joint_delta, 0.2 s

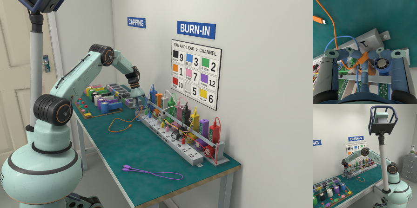R joints -35 47 69 -27 65 20, 513 279 53, 10 -32 -94, 88 47 -7, 16, tips 0 -17 132, 14 9 130, -13 7 132. Torso joints 208. Base. Camera -134 -1077 683, 45 81 -37, 87 -49 -1

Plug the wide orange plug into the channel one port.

R506494513497491498485t500504499i497498499m505497497 B500500500
